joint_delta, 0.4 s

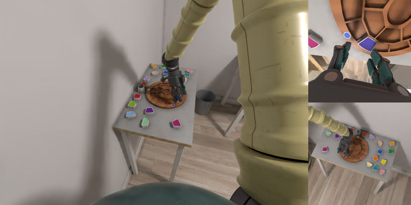R joints 139 9 -2 107 -29 -50 -29, 664 -358 66, -25 -25 -94, 70 -71 0, 57. Torso joints 535. Base. Camera 128 -25 607, 68 -22 -70, -30 -95 0

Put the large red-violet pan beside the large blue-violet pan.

R563484513636439598480506 B500500500
